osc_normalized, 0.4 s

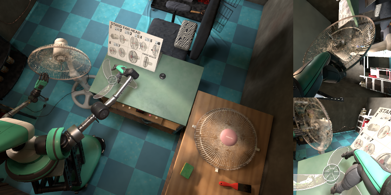R 571 -542 880, -13 49 -86, 95 31 3, 96, tips 16 -11 123, 24 103 125, 6 105 125, -10 40 66, -21 39 60. L 698 67 728, 98 -2 -21, -10 81 -57, 0, tips 15 -42 124, 22 -54 125, 4 -58 123, -12 -56 119, -27 -56 108. Base. Camera -28 -721 2259, 28 -3 -96, -10 -100 0

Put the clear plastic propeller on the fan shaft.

[-0.028, 0.077, -0.078, 0.002, 0.003, -0.015, -0.75, -0.005, 0.054, 0.006, -0.002, -0.032, 0.001, 0.000, -0.036, -0.002, 0.000, 0.000, 0.000, 0.000, 0.000, 0.000, 0.000, 0.000, 0.000, 0.000, 0.000, 0.000, 1.00, 0.000, 0.000, 0.000, 0.000, 0.000, 0.000, 0.000, 0.000, 0.000, 0.000, 0.000, 0.000, 0.000, 0.000, 0.000, 0.000, 0.000, 0.000]
